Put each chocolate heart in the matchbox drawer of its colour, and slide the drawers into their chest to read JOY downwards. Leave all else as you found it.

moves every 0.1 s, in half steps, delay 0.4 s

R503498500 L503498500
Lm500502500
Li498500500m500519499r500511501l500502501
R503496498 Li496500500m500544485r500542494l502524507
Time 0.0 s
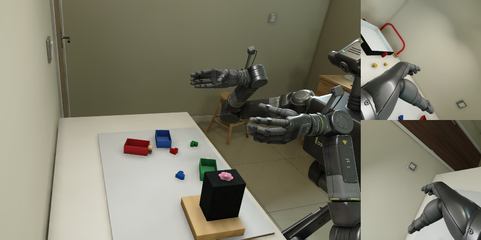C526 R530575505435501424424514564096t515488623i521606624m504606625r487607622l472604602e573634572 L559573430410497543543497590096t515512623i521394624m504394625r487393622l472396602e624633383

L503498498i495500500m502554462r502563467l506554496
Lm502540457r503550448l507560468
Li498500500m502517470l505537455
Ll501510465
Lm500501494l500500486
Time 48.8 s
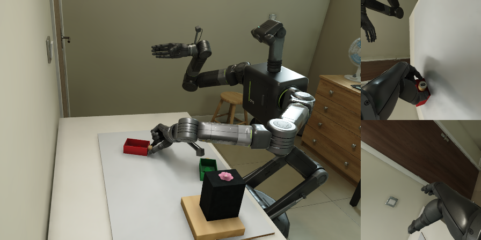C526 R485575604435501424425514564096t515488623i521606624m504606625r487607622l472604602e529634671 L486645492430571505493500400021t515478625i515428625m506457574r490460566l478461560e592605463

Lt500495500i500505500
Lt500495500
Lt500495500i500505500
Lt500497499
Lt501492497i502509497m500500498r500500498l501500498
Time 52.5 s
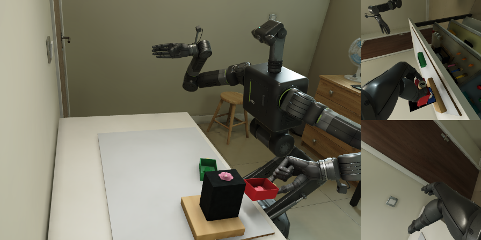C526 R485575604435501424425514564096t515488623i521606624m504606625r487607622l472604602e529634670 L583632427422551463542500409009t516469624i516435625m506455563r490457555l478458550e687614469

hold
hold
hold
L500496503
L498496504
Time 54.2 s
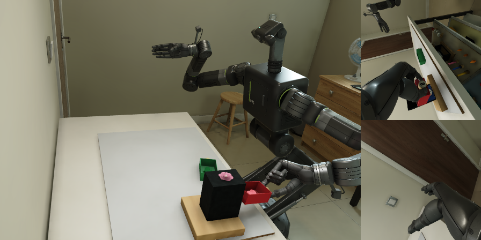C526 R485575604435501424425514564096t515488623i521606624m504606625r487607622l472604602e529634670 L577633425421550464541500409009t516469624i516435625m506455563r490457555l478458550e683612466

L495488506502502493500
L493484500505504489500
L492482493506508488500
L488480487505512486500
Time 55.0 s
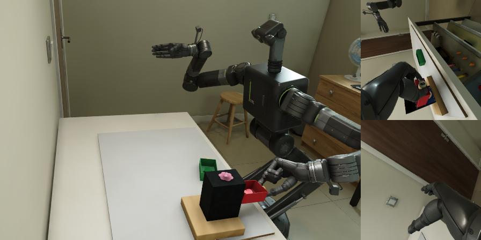C526 R485575604435501424425514564096t515488623i521606624m504606625r487607622l472604602e529634670 L575631425424557469537500407009t516469624i516435625m506455563r490457555l478458550e677609462

L496494495
hold
hold
hold
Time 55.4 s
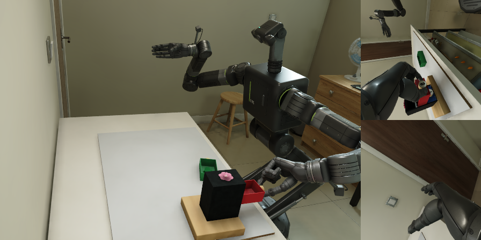C526 R485575604435501424425514564096t515488623i521606624m504606625r487607622l472604602e529634670 L572628421426564480527501404009t516469624i516435625m506455563r490457555l478458550e666605456

L488496497500502497500
L477494492
L462494488500502497500t500488496
L456496487
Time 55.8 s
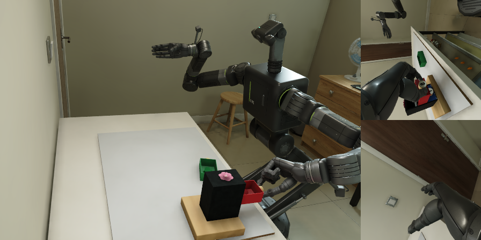C526 R485575604435501424425514564096t515488623i521606624m504606625r487607622l472604602e529634670 L572628420426565481526500403009t516469624i516435625m506455563r490457555l478458550e666605456

L451496491
L456496490
L462496493
L474496494
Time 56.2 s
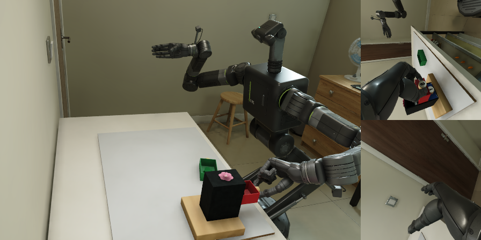C526 R485575604435501424425514564096t515488623i521606624m504606625r487607622l472604602e529634671 L566628418427566482525501403009t516469624i516435625m506455563r490457555l478458550e658603453

L483496497
L489496498
hold
hold
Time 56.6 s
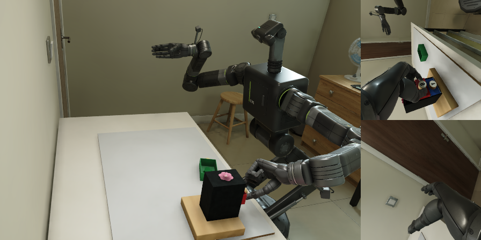C526 R485575604435501424425514564096t515488623i521606624m504606625r487607622l472604602e529634670 L557628416427566482524501403009t516469624i516435625m506455563r490457555l478458550e650601452

hold
Lt500493498i501507498
L501496502500500503500t500499500i500501500
Lt500501500i500499500
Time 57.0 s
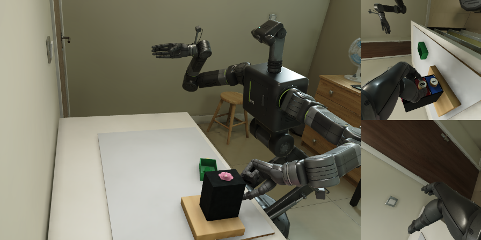C526 R485575604435501424425514564096t515488623i521606624m504606625r487607622l472604602e529634670 L555628415427566482525500403009t516469624i516435625m506455563r490457555l478458550e649601451

Lt500502500i500499500
Lt500502500i500498500
Lt500503500i500498500
Lt499511500i500492500m500501504r500502504l501501503
L506496505500500497500t499512500i500494500m500502507l500501503
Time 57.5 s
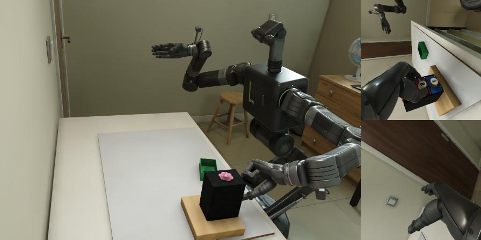C526 R485575604435501424425514564096t515488623i521606624m504606625r487607622l472604602e529634670 L555628415427565482525501403012t516471624i516433626m506455563r490457555l478458550e649601451

L524492512t499512500m500502507r500502507l501502506
L538486522502496496500t499506500m500500506r500501504l500501503
L534482547507484485500t500499500m500500505
L515482571510472476500r500500502l500500502
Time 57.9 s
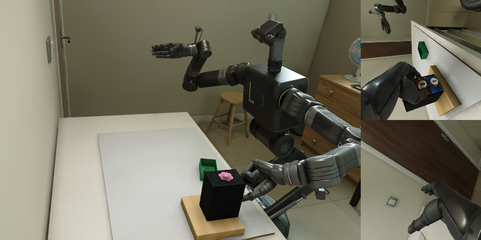C526 R485575604435501424425514564096t515488623i521606624m504606625r487607622l472604602e529634670 L556628416427566482525501403023t516479624i516427626m506456566r490458558l478459553e649601451

L487490591512462472500i499499500
L469502597512456469500r500500502
L459508599510450473500r500500502l501500502
L455510602507446475500
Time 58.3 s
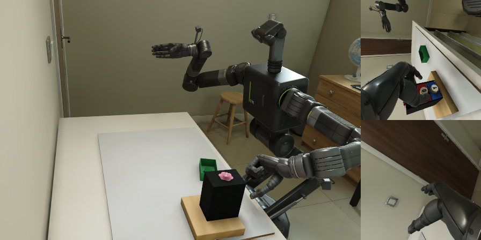C526 R485575604435501424425514564096t515488623i521606624m504606625r487607622l472604602e529634670 L561626424436573477535501406026t515483624i516426626m506457573r490459563l478460556e659603454

L454508607501444482500
L453510609497444485500e448478486
L454510607492444489500e427468484
Re504498505 L456510606487444489500e402456487
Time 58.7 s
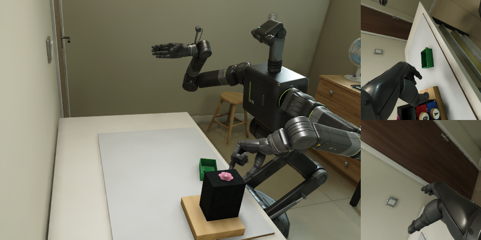C526 R485575604435501424425514564096t515488623i521606624m504606625r487607622l472604602e529634670 L555628443461585465564497423026t515482624i515425626m506457574r490459565l479460559e659603454

L457512603481446491500e371452493
L456512599475448493500e347448507
L458516592470450497500e334450524
L466520579470458500500
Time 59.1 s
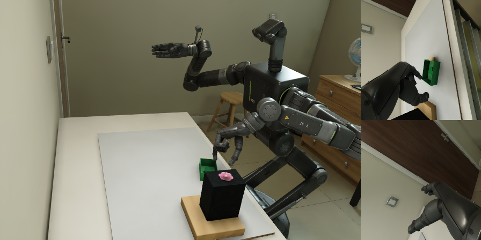C526 R485575604435501424425514564096t515488623i521606624m504606625r487607622l472604602e529633671 L546630464486585450587486453026t515482624i515425626m506457574r490459566l479460559e645597451

L479530553476470500500
L489534523484482502500
L498526504
L502510499498498501500
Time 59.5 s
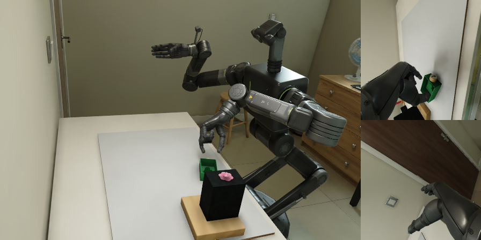C526 R485575604435501424425514564096t515488623i521606624m504606625r487607622l472604602e529633671 L539634481509574433597478488026t515482624i515425626m506457574r490459566l479460559e613587455

hold
hold
hold
hold
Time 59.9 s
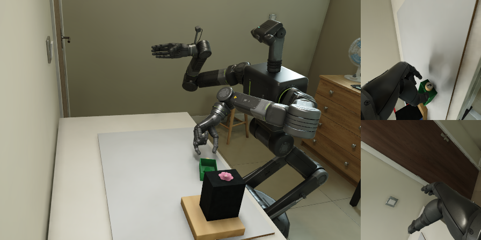C526 R485575604435501424425514564096t515488623i521606624m504606625r487607622l472604602e529633671 L537639484514569429597478498026t515482624i515425626m506457574r490459566l479460559e604588458

hold
L503498498
hold
L504498499
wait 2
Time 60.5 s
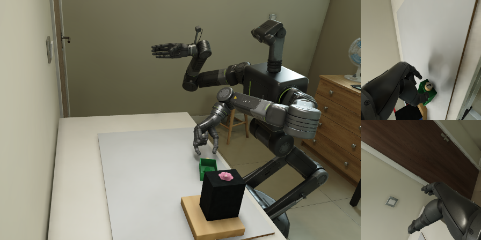C526 R485575604435501424425514564096t515488623i521606624m504606625r487607622l472604602e529633671 L537639484514569429597478498026t515482624i515425626m506457574r490459566l479460559e604588458

hold
L504508492i501502500
L504518485t500495500i501506499
L506524481t500498500i500503500
L505522484t500498500i500503500
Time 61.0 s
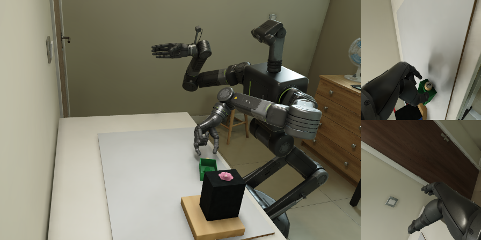C526 R485575604435501424425514564096t515488623i521606624m504606625r487607622l472604602e529633671 L538639484514569429597478498026t515482624i515425626m506457574r490459566l479460559e605588458

L505518486t500493499i500508499m500500498r500500499l500500499
L503512490t500499500i500499500m500500501r500501501l500501500
L502506496m500500501
Lr500500501
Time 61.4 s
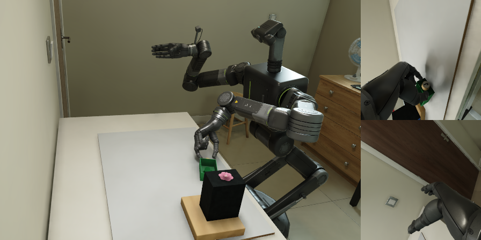C526 R485575604435501424425514564096t515488623i521606624m504606625r487607622l472604602e529633671 L538643480514569429597478498021t515479624i515429625m506457574r490459566l479460559e607591457

hold
L503498500
hold
Lt500495500i500505500
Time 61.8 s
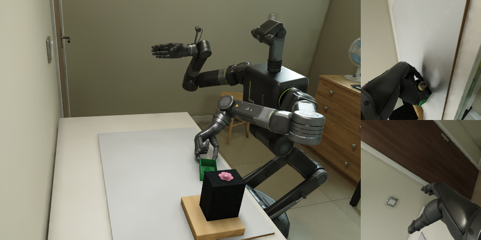C526 R485575604435501424425514564096t515488623i521606624m504606625r487607622l472604602e529633671 L538645479514569429597478498020t515478624i515428625m506457574r490460566l478461559e608592456

hold
Lt500495500i500505500
Lt500496500i500505500
Lt500496500i500505500
Li500506500
Lt500497499i500504499r500500499
Lt500492498i501509497m500500498r500500497l501499498
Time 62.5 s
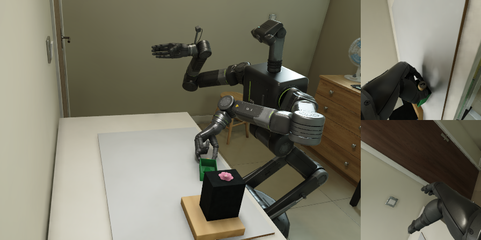C526 R485575604435501424425514564096t515488623i521606624m504606625r487607622l472604602e529633671 L538645479514569429597478498013t515473624i516433626m506457574r490460566l478461559e608592456

Lt501486496i502513495m500500497
Lm500500497r500500497l501499497
L502484499t501485496i502513496m500500497r500500497
L505458496500502500500m500500497r500500497l501500498e513480498
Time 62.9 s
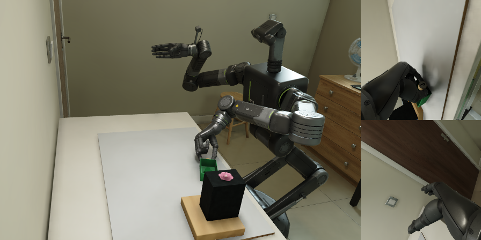C526 R485575604435501424425514564096t515488623i521606624m504606625r487607622l472604602e529633671 L538645479514569429597478498010t515472624i515436626m506457574r490460565l478461559e608592456

L519440486497510500500m500500497r500500497l500500498e542478489
L541440468494522499500e585488478
L560452449493532500500m500500497r500499497l500500498
L568470441491538501500
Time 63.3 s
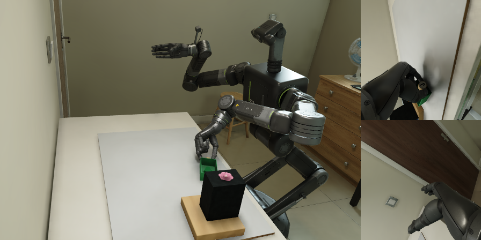C526 R485575604435501424425514564096t515488623i521606624m504606625r487607622l472604602e529634671 L539642479514569429597478497009t515471624i516437625m507457570r490460562l479460556e609590456

L568480438492538503500m500500497r500499497l500499498
L567482439491538504500
L567484439490540503500m500499498r500499498
L568482441491540501500m500499498l500499499
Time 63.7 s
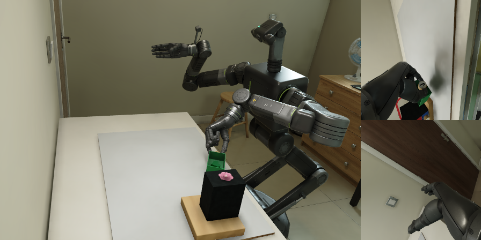C526 R485575604435501424425514564096t515488623i521606624m504606625r487607622l472604602e529633671 L548632470499566424595477479009t515471624i516437625m507456566r490459558l479460553e632592451

L568482438492540503500
L570482437492540506500e614570561
L569482435492540506500e594566561
L567482436492538506500e573554556
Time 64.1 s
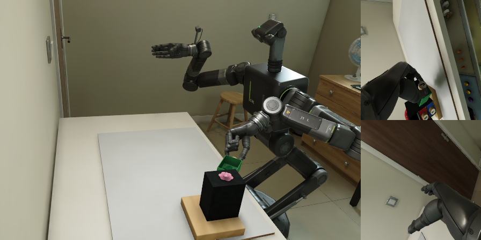C526 R485575604435501424425514564096t515488623i521606624m504606625r487607622l472604602e529634671 L561629457476561424586477455009t515471624i516437625m507456564r490458556l478459552e663604455

L566482435492540506500e554542547
L566484437492540506500e529536533
L553484437493540508500e509530516
L531488438493536508500
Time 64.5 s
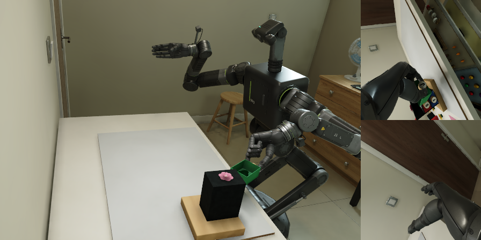C526 R485575604435501424425514564096t515488623i521606624m504606625r487607622l472604602e529633671 L574625444454556431572478434009t515471624i516437625m507455563r490458556l478458551e684617467

L504494448495528506500
L480498465497516502500
L474500484
L483500497
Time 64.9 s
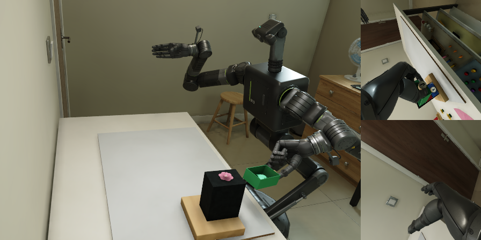C526 R486575604435501424425514564096t515488623i521606624m504606625r487607622l472604602e529633671 L584623431434550444553478418009t515471624i516437625m507455563r490458556l478458551e687623471

hold
L501498502
hold
L498498501
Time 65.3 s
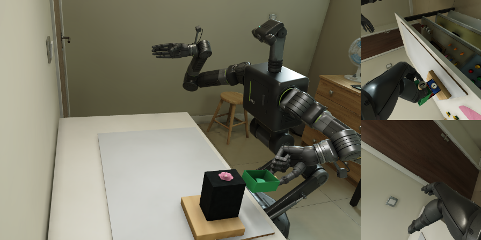C526 R485575604435501424425514564096t515488623i521606624m504606625r487607622l472604602e529633671 L581623427429549449547478415009t515471624i516437625m507455563r490458556l478458551e683621468

L488496501497498500500
L480496500494498499500
L479498498494498499500
L483500497
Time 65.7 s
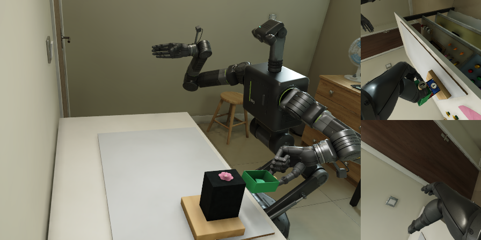C526 R485575604435501424425514564096t515488623i521606624m504606625r487607622l472604602e529633671 L581623426429548448547478415009t515471624i516437625m507455563r490458556l478458551e683621468

L490502500
L494506505
L496506508
L496502508
